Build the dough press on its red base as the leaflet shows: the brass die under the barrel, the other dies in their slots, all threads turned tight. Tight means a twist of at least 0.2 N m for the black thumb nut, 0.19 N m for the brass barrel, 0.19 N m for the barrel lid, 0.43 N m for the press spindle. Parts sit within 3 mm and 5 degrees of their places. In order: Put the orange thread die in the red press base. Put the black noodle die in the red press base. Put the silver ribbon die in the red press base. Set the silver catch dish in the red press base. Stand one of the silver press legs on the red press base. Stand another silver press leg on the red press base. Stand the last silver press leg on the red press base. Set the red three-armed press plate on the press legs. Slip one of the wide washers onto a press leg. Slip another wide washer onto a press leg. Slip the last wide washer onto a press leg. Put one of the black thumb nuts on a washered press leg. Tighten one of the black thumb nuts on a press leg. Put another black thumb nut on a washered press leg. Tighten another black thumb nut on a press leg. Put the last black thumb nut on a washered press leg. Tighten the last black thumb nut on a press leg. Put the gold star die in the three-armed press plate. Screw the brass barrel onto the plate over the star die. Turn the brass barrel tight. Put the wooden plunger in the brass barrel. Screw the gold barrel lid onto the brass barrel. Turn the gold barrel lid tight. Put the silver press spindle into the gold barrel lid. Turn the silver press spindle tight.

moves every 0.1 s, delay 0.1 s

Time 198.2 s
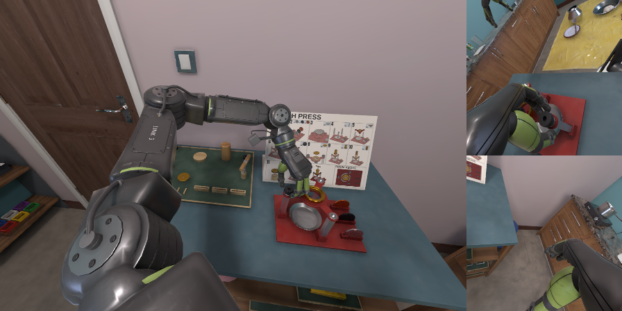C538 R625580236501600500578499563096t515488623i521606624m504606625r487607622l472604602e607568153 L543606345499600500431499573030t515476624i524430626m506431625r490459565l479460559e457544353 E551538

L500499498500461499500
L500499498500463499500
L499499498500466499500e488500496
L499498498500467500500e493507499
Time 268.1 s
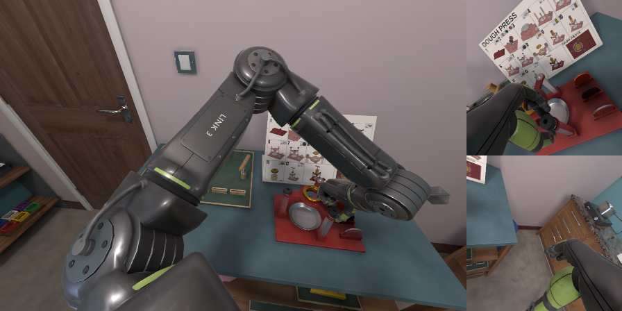C538 R625581236501600500578499563096t515488623i521606624m504606625r487607622l472604602e607568153 L570605325500600500510500400030t515476625i524430626m506431625r490460566l478461560e510524335 E551538

L499499499500442501500
L499500500499448500500e521511485
L499500500500458500500
L499499500500473500500
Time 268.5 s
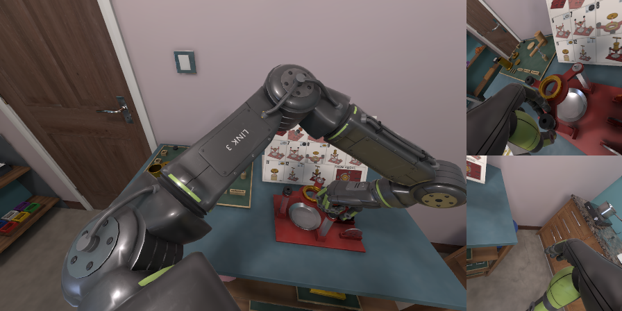C538 R625581236500600500578500563096t515488623i521606624m504606625r487607622l472604602e607568153 L570605325500600500579500439030t515476625i524430626m506431625r490460566l478461560e522529328 E551538

L498499500500489500500
hold
hold
hold
hold
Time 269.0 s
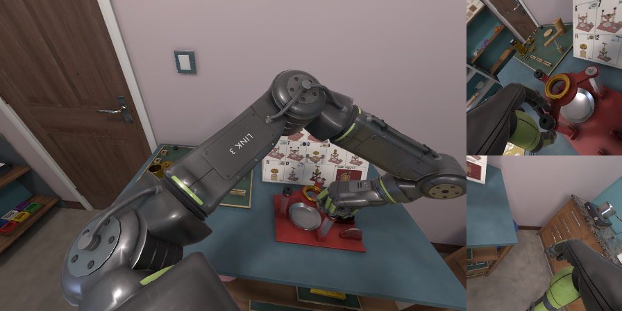C538 R625581236501600500578499563096t515488623i521606624m504606625r487607622l472604602e607568153 L570605325500600500588501453030t515476625i524430626m506431625r490460566l478461560e524531327 E551538

hold
L499499499
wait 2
Lt500497500i500502500m500501500
Lt500494500i500506500m500505500
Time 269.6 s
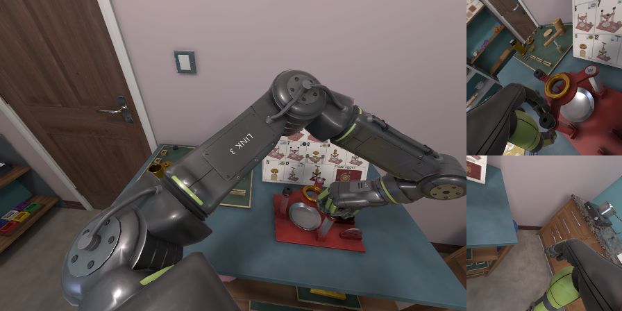C538 R625581236500600500578499563096t515488623i521606624m504606625r487607622l472604602e607568153 L570605324500600500588500453030t515476625i524430626m506431625r490460566l478461560e524531327 E551538

Lt500494500
Lt500494500i500506500m500505500
Lt500499499i500502499m500501500
Lt501493498i499504499m500503499r500500499l501500499
L498500500500502500500t502486496i499507498m500505498r500500497l501500497
